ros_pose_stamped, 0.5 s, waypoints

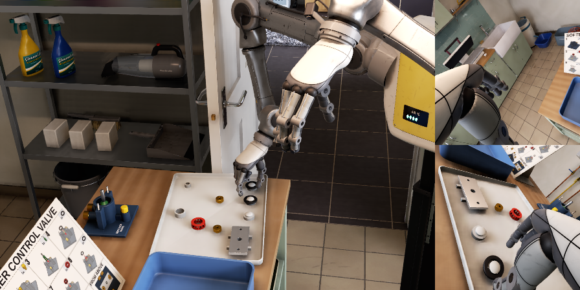R 234 -510 59, 3 0 -100, 98 -19 3, 36, tips 13 15 134, 16 87 135, 6 47 80, -11 43 71. L 653 6 626, 0 0 -100, -100 0 0, 104, tips 9 10 133, 25 -112 135, 7 -113 135, -11 -113 131. Base. Camera 1355 527 1096, -60 -63 -50, -70 71 -5
right_pose: {position: {x: 0.2344, y: -0.5100, z: 0.0590}, orientation: {x: 0.770, y: 0.637, z: 0.012, w: 0.010}}
right_gripper: {position: 0.0362}
right_thumb: {thumb_x: 0.0127, thumb_y: 0.0147, thumb_z: 0.1342}
right_index: {index_x: 0.0162, index_y: 0.0868, index_z: 0.1354}
right_middle: {middle_x: 0.0063, middle_y: 0.0473, middle_z: 0.0800}
right_ring: {ring_x: -0.0108, ring_y: 0.0434, ring_z: 0.0714}
left_pose: {position: {x: 0.6526, y: 0.0059, z: 0.6261}, orientation: {x: 0.707, y: -0.707, z: -0.001, w: 0.000}}
left_gripper: {position: 0.1037}
left_thumb: {thumb_x: 0.0088, thumb_y: 0.0099, thumb_z: 0.1331}
left_index: {index_x: 0.0249, index_y: -0.1125, index_z: 0.1348}
left_middle: {middle_x: 0.0065, middle_y: -0.1126, middle_z: 0.1353}
left_ring: {ring_x: -0.0113, ring_y: -0.1132, ring_z: 0.1313}
base: {forward: 0.0000, left: 0.0000, turn_left: 0.000}

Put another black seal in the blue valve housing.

right_pose: {position: {x: 0.2357, y: -0.5099, z: 0.0214}, orientation: {x: 0.770, y: 0.637, z: 0.010, w: 0.015}}
right_gripper: {position: 0.0361}
right_thumb: {thumb_x: 0.0127, thumb_y: 0.0148, thumb_z: 0.1343}
right_index: {index_x: 0.0160, index_y: 0.0859, index_z: 0.1354}
right_middle: {middle_x: 0.0063, middle_y: 0.0472, middle_z: 0.0794}
right_ring: {ring_x: -0.0108, ring_y: 0.0433, ring_z: 0.0716}
left_pose: {position: {x: 0.6527, y: 0.0055, z: 0.6260}, orientation: {x: 0.707, y: -0.707, z: -0.002, w: 0.000}}
